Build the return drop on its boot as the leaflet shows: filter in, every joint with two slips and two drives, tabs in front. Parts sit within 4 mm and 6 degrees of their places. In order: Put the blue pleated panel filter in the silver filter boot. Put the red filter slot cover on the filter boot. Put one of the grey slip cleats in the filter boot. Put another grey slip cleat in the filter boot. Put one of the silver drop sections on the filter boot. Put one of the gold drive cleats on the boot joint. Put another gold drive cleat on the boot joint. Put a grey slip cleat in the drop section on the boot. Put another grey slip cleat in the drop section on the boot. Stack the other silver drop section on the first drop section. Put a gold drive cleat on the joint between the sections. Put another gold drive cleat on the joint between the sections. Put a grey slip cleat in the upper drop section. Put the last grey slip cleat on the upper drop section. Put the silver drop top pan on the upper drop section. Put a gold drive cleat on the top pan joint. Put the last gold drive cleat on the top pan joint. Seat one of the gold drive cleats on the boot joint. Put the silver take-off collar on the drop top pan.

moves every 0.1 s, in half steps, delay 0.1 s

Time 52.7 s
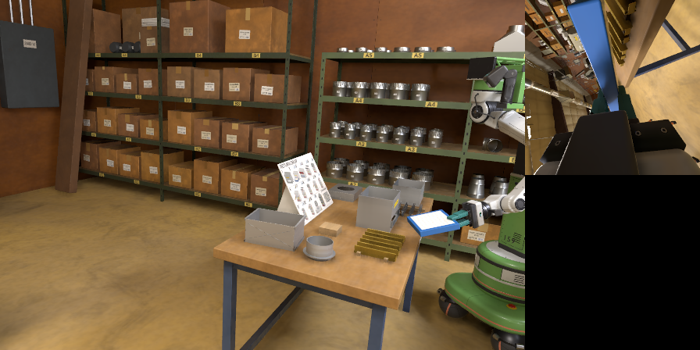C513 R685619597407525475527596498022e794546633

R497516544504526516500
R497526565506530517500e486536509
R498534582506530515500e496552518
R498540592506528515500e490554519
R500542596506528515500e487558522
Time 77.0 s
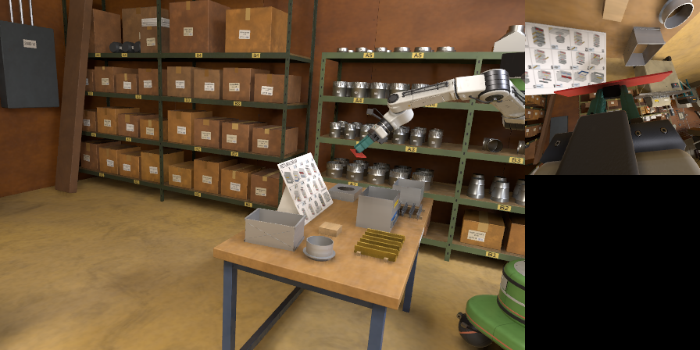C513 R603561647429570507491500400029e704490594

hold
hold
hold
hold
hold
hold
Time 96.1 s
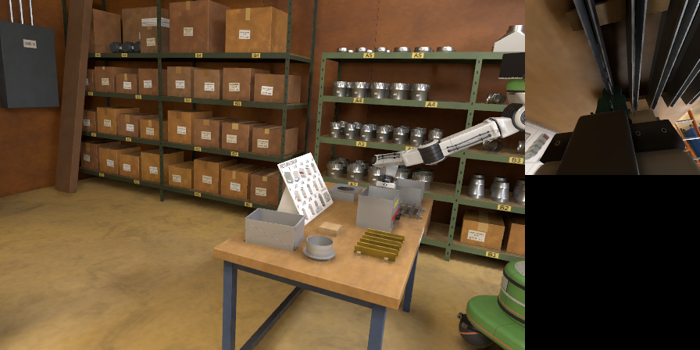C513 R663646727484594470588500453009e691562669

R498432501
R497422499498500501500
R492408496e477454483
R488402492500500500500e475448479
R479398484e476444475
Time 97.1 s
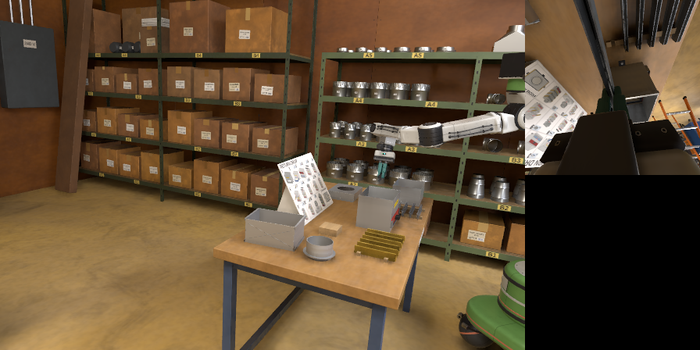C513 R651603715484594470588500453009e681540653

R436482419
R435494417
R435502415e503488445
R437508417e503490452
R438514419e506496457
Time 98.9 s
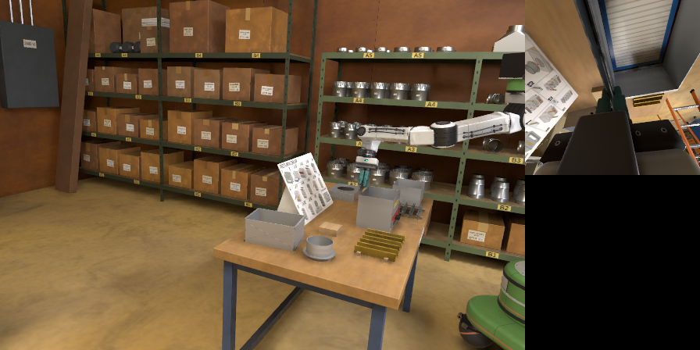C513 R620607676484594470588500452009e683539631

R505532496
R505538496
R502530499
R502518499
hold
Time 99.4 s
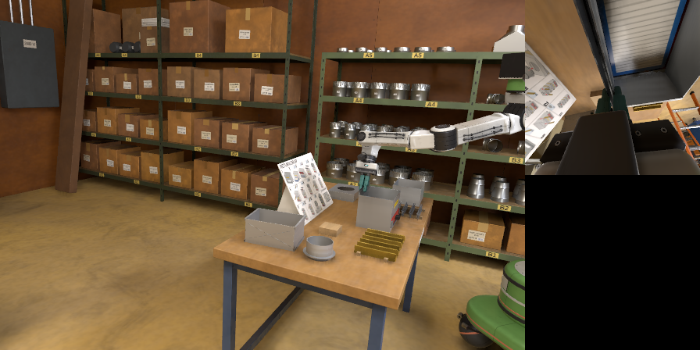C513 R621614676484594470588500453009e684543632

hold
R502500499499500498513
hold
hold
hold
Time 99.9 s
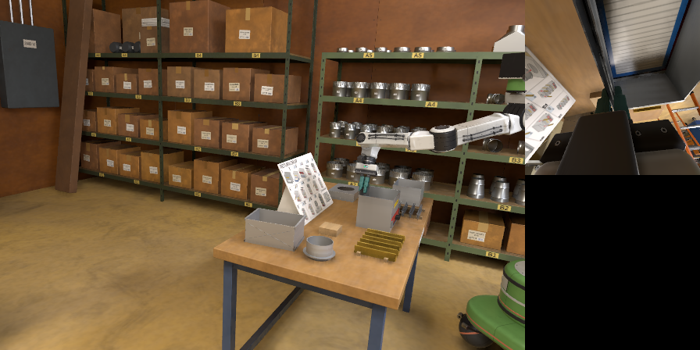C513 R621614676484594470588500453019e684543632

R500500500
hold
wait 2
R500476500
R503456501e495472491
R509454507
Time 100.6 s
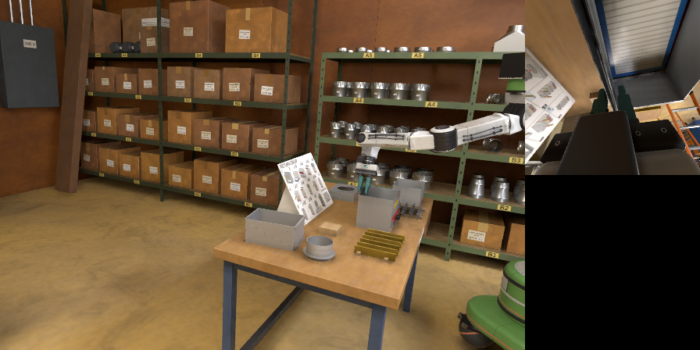C513 R621613676484594470588499453022e683542632

R520466520
R541472542
R561476561
R572480574
R578486578
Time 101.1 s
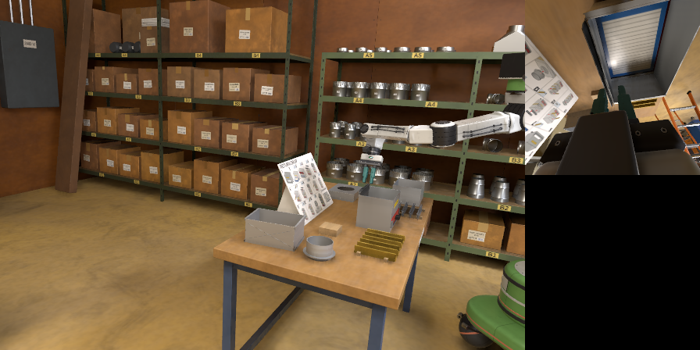C513 R631603686484594470588500453022e682538633

R581492581500500500500e494504541
R582502578e494504543
R582518576e497518550
R578536571e499518554
R569554564e499514556
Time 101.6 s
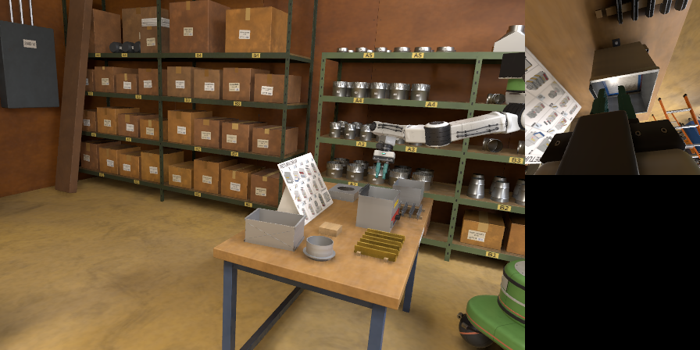C513 R653605706484594470588500453022e681541645

R563572555e506528551
R556586548
R549588541
R538582533
R531568525
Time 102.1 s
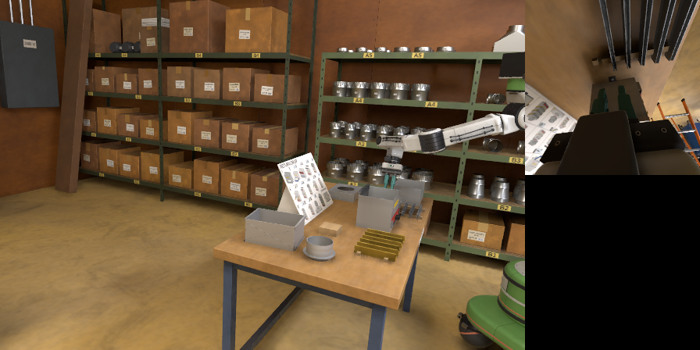C513 R668625719484594469588500453022e685552658

R521550516
R512534510
R504516505
hold
hold
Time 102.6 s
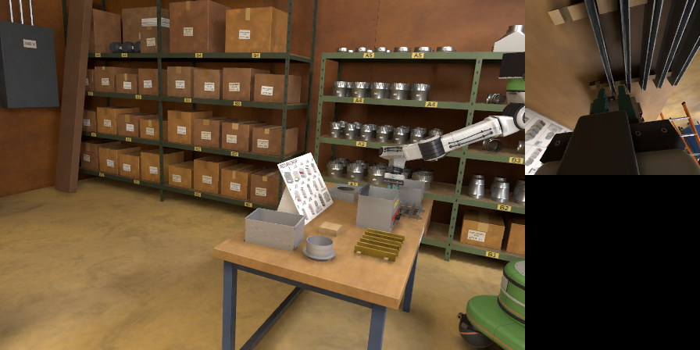C513 R671635722484594470588500453022e687557661

hold
hold
R498516501
R498534501
R500546500e509516512
R501546502
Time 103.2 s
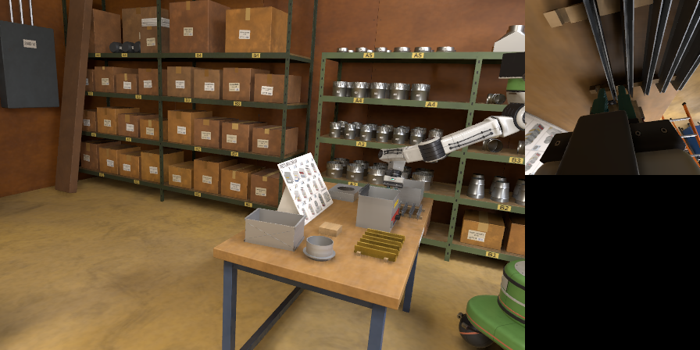C513 R671641722484594470588500453022e688559662

R501540502
R500528500
R500514500
hold
R500500500
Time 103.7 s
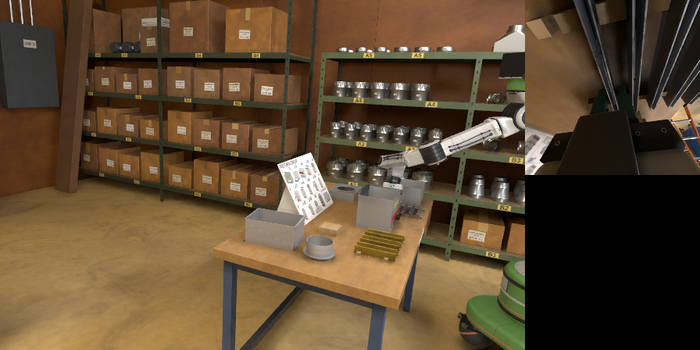C513 R671647723484594470588500453022e690562664

R500500500500500500478
hold
hold
hold
hold
hold
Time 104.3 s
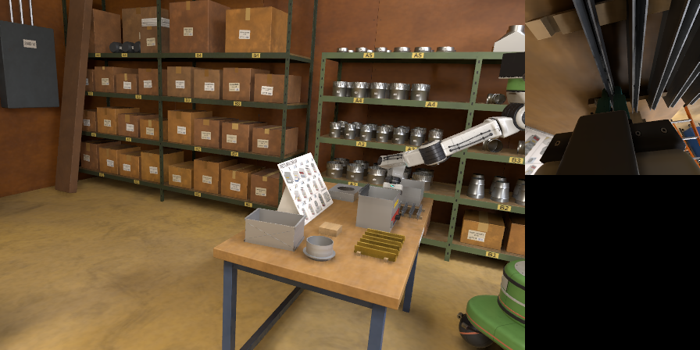C513 R671647723484594470588500453009e690562664

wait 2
R500476500
R500450500
R501430497
R502420495e479460482
R505406490e476452477
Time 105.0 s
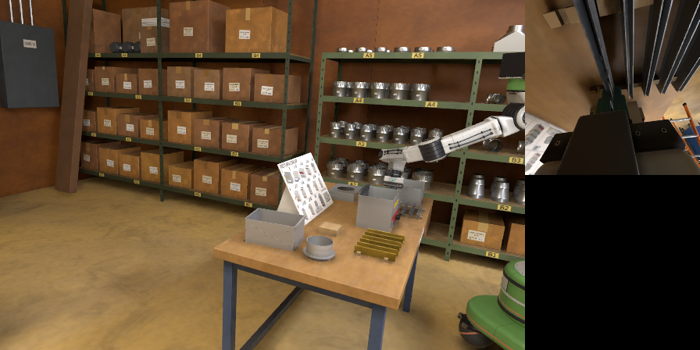C513 R671634722484594470588500453009e687556660

R505396483e477450472
R504392477e478444470
R503396469e476426464
R498404454e476410453
R492416437e483412442
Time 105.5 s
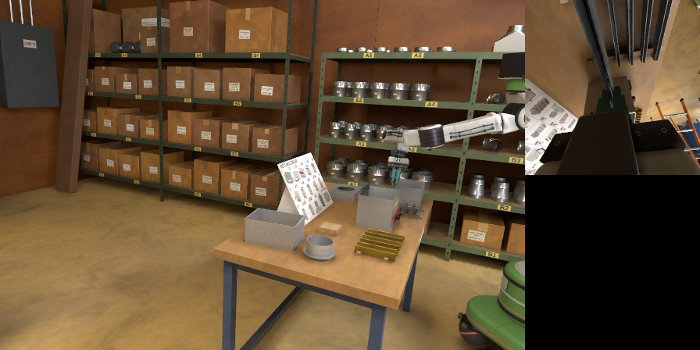C513 R672610716484594470588500453009e682543653

R483438419e494436421
R475460405e506462406
R471484398e514480401
R468496397e520484405
R466508397
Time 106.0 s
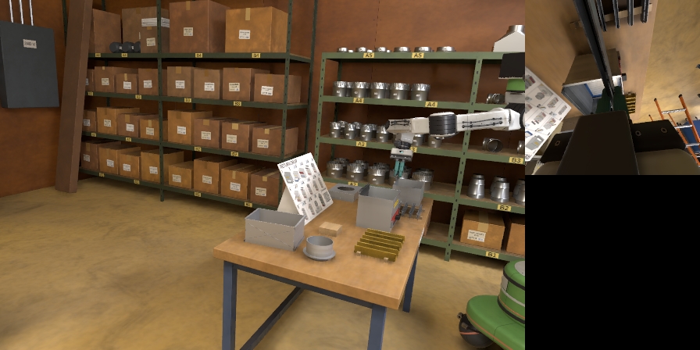C513 R665599691484594470588500453009e682528627

R464514398
R465520400
R466522404
R471522417e531496439
R476522434
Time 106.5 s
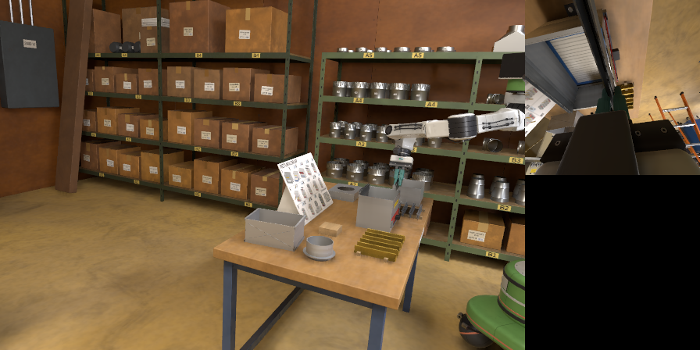C513 R656604665484594470588500453009e690528607

R483516455
R491512471
R495506487
R498504494
hold
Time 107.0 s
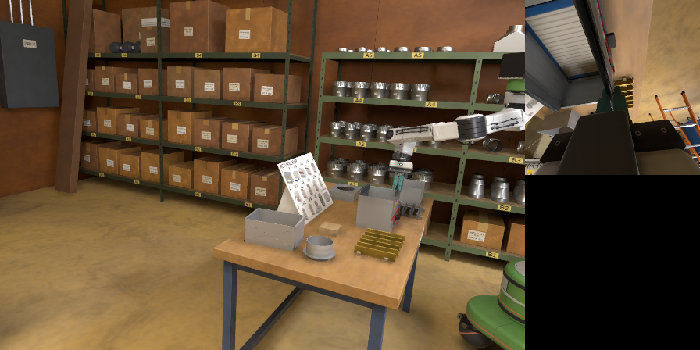C513 R654607658484594470588500453009e693529602

hold
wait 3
R499516503
R497532503499498498500
R499538503
R501530502500500500500
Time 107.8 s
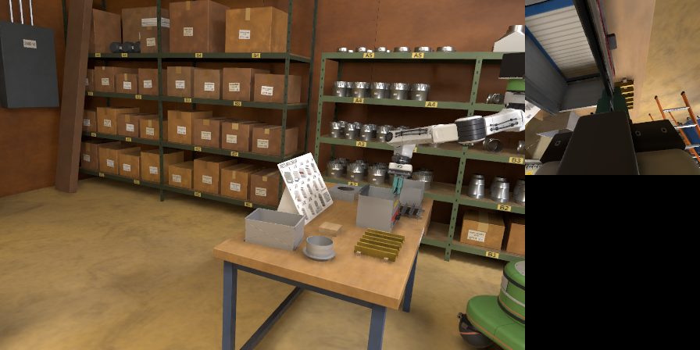C513 R653610658485594469588499453009e693531603

R500516500
hold
R500500500
hold
hold
R500500500500500500513
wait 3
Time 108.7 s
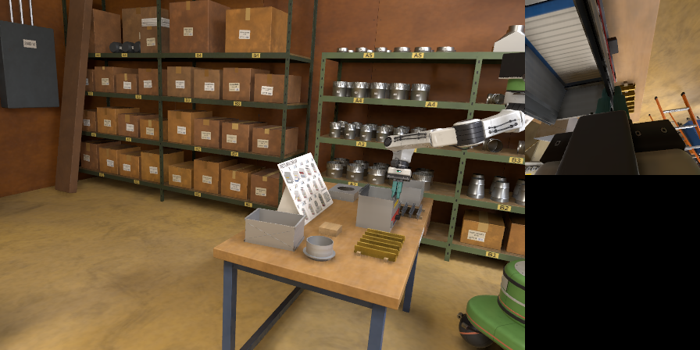C513 R653614659485594469588499453009e693533604

hold
hold
hold
hold
R500478500
R503460501500500500508
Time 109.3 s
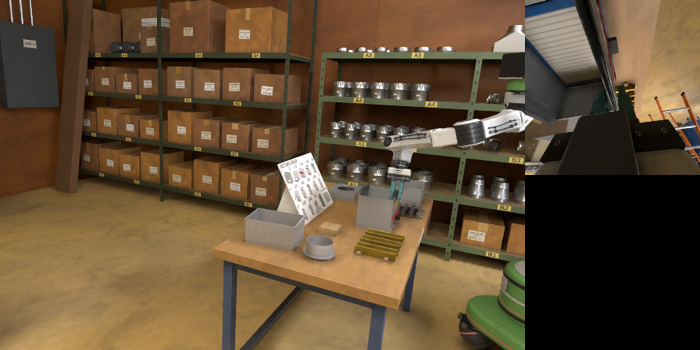C513 R653614658485594469588499453022e693533604

R507460506
R513470517e492478507
R528478541
R542484561
R554488578498500501500
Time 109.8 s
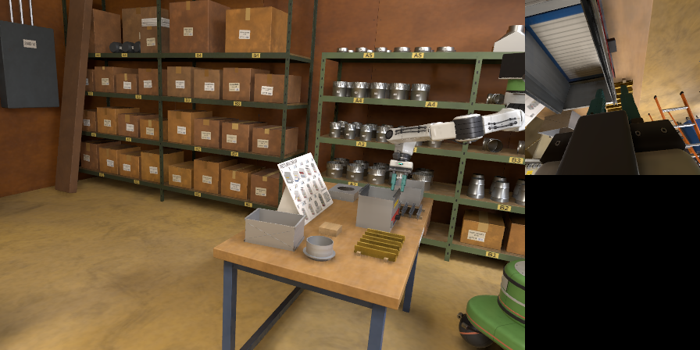C513 R657606664485594469588499453030e690529607

R559488585
R563490590
R563490590e472510579
R562492588e472502587
R562492588e473486593
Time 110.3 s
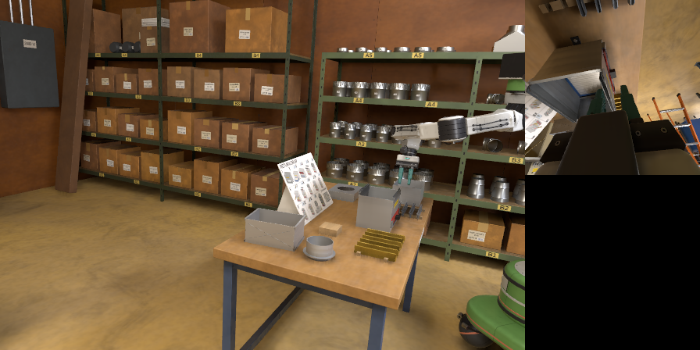C513 R673603687484594469588499453030e683531627

R562496588500500500500e477490600
R561496590e481482605
R562504588500500500500e489488609
R562512588498500501500e497504606
R562520586e505520607
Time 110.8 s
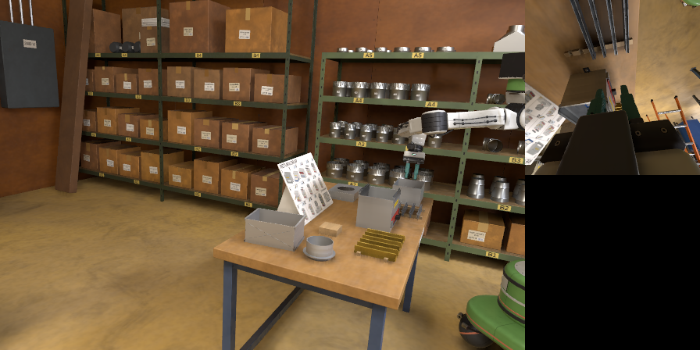C513 R688603708484593468588500453030e679528648

R560522587
R560522587
R561520588
R562520588501502502500
R562520586
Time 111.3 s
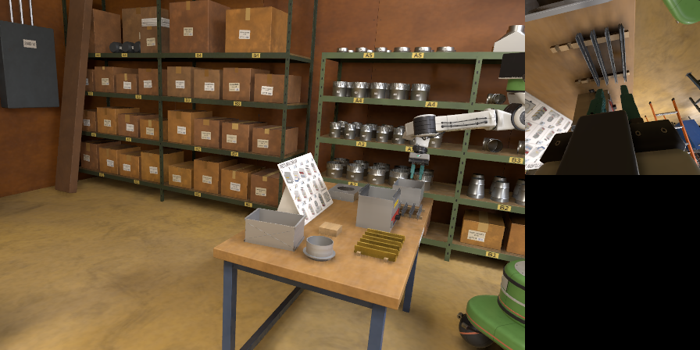C513 R706609733483593467588499453030e685536681

R562520586e545518598
R560520587500500500500e551514596
R560518587e556514592
R558518583e556512582
R552516572
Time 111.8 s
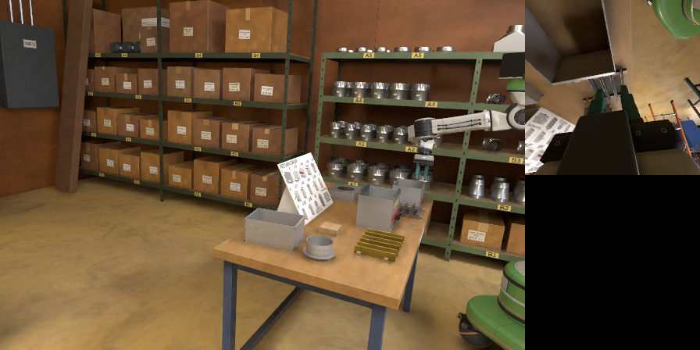C513 R722614756483593466588500453030e698541706

R542516557
R527512539
R516508526
R509504514
R504504505
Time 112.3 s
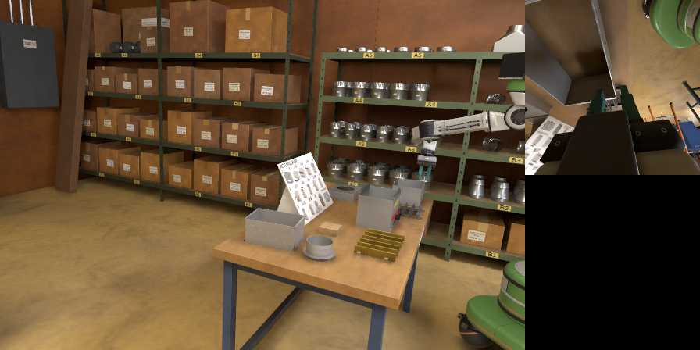C513 R731617767483593467588500453030e707543715

hold
hold
hold
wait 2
R500518500
R499540498
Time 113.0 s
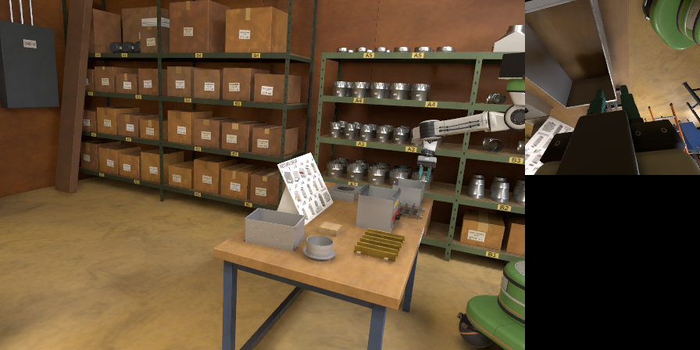C513 R731618768483593467588500453030e707543715

R501554497
R499556498
R499558498e517526506
R499556498e517522506
R502546499501500502500
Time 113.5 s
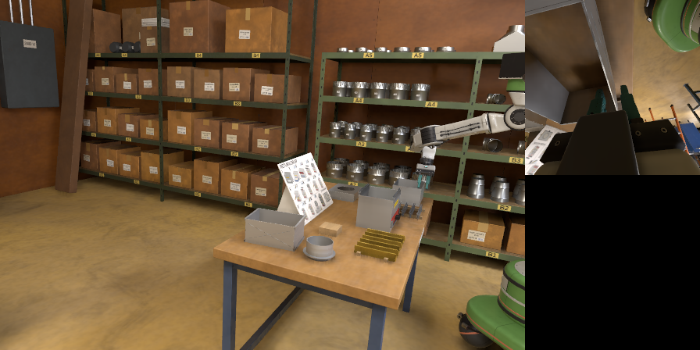C513 R731632767483593467588500453030e711551715

R500534500
R500520500
hold
hold
R500498500500500500470
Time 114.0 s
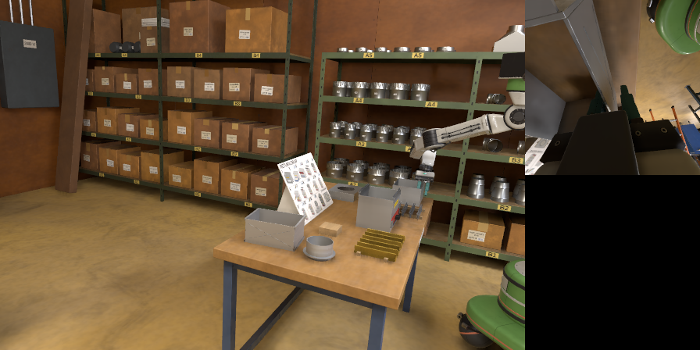C513 R731639767482593467588500453030e713553716

hold
hold
hold
hold
hold
hold
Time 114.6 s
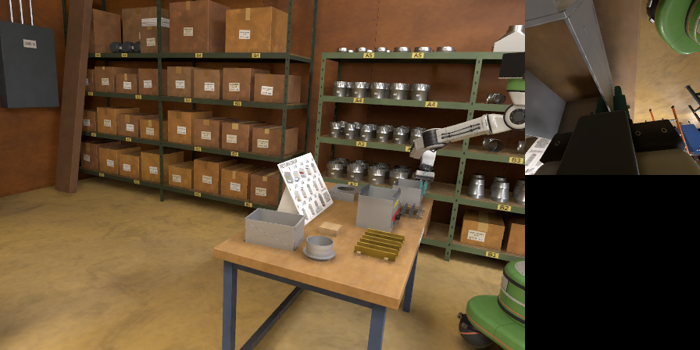C513 R731639767482593467588500453006e713553716

hold
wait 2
R499480498
R496462495
R482446479
R468438459
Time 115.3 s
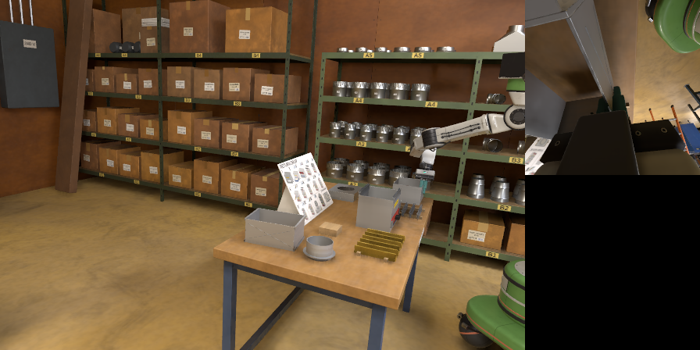C513 R730634766482593466588500453006e709550713

R456434439e430460438
R448432430e429458430
R444434423e432458421
R443434421e440460418
R444436418e445456414
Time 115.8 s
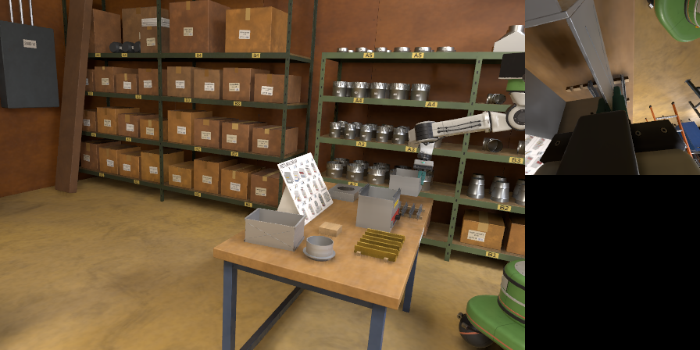C513 R717617749482593467588500453006e691541694

R443436421e450454410
R441436422e455436412
R443436421e462424416
R442436419e469428409
R442440419e476444402
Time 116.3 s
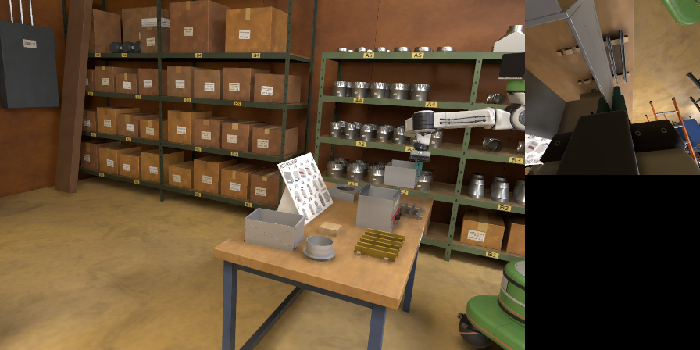C513 R702601728483593467588500453006e680525671

R440444418e484452399
R437450417
R437468410
R436480407e505468394
R436488407e512470400
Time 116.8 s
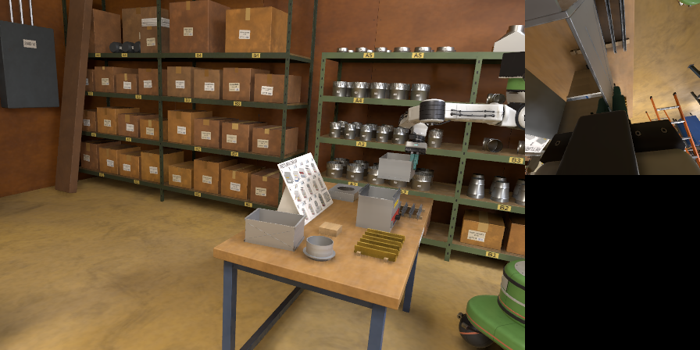C513 R688590708483593467588499453006e678517650

R434490407e517476398
R434490407e522480404
R434494407e526484409
R436496407e530486414
R436496408e532484424
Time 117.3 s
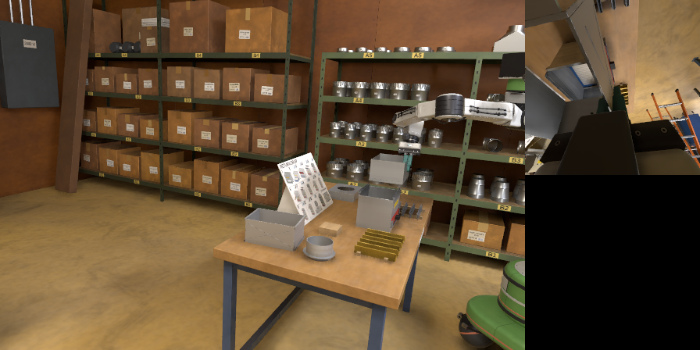C513 R668589681483593467588499453006e684510619

R442496419e531486433
R454498434e525492448
R468500454e517498466
R480502473e510500481
R490500489e505498492
